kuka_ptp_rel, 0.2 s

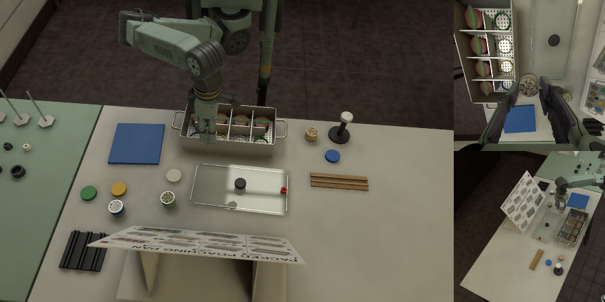R joints 56 113 -68 98 -64 107 -40, 678 -15 172, 0 -1 -100, 100 0 0, 38. Torso joints 609. Base. Camera 1271 94 933, -57 -6 -82, -10 99 0

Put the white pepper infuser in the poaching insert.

PTP_REL {A1 0.15, A2 0.53, A3 1.58, A4 6.69, A5 2.72, A6 -2.04, A7 6.86}
GRIP(35.6)
